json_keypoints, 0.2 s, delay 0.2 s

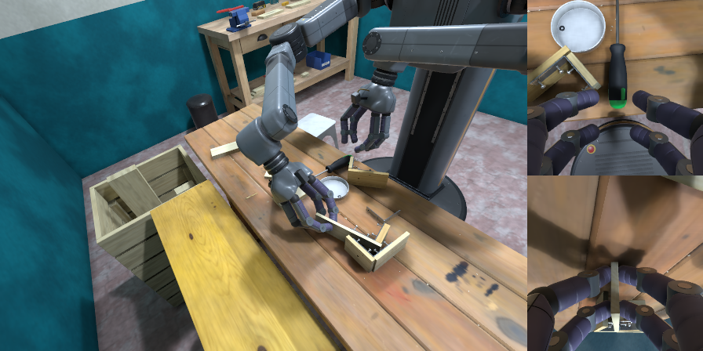R 678 151 782, -19 63 -76, -96 -28 0, 1, tips 22 -10 175, 22 10 175, -22 10 175, -22 -10 175. L 416 24 822, 36 -4 -93, -11 -99 0, 36, tips 22 28 176, 22 -28 176, -22 -27 176, -22 27 176. Camera 931 412 1304, -31 -66 -68, -82 55 -17
{"right": {"points": [700.1, 75.8, 872.6, 687.9, 154.0, 781.8, 667.6, 148.0, 781.8], "thumb": [22.1, -10.2, 175.2], "index": [22.1, 10.2, 175.3], "middle": [-22.1, 10.3, 175.2], "ring": [-22.1, -10.2, 175.1]}, "left": {"points": [372.9, 28.7, 933.6, 412.5, -4.1, 821.6, 418.7, 51.6, 821.5], "thumb": [22.1, 27.7, 175.9], "index": [22.1, -27.5, 176.0], "middle": [-22.1, -27.3, 175.8], "ring": [-22.1, 27.5, 176.1]}}

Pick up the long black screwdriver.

{"right": {"points": [700.0, 75.8, 872.7, 687.2, 153.9, 782.0, 668.0, 148.2, 782.0], "thumb": [22.1, 15.6, 161.0], "index": [22.1, -25.6, 153.4], "middle": [-22.1, -25.4, 153.4], "ring": [-22.1, 25.5, 153.3]}, "left": {"points": [371.1, 24.8, 912.5, 411.5, -2.0, 800.5, 416.1, 42.4, 800.4], "thumb": [22.1, 21.7, 173.9], "index": [22.1, -17.5, 173.0], "middle": [-22.1, -18.3, 172.8], "ring": [-22.1, 17.5, 173.1]}}
